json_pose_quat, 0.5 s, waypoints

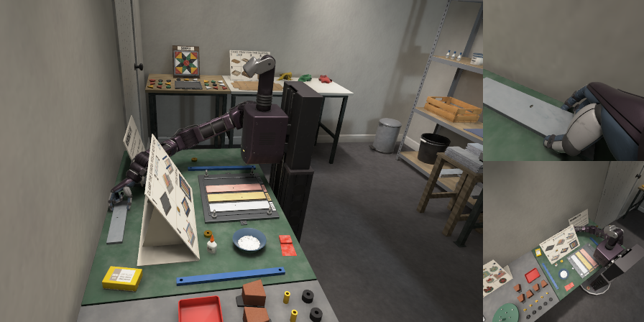R 619 165 11, -3 54 -84, 99 10 3, 28, tips 16 12 105, 14 68 105, 5 37 53, -8 34 49, -18 34 44. Base. Camera 399 1223 765, -19 -87 -46, -98 18 7
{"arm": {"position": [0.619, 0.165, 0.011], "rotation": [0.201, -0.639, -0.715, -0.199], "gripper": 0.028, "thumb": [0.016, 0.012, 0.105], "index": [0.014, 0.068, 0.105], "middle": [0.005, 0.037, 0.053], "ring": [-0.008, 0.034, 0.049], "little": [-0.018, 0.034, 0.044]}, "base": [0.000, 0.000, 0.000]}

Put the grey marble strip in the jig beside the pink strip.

{"arm": {"position": [0.617, 0.139, 0.013], "rotation": [0.125, -0.620, -0.764, -0.126], "gripper": 0.014, "thumb": [0.016, 0.037, 0.099], "index": [0.015, 0.044, 0.100], "middle": [0.005, 0.038, 0.052], "ring": [-0.008, 0.035, 0.047], "little": [-0.018, 0.035, 0.042]}}
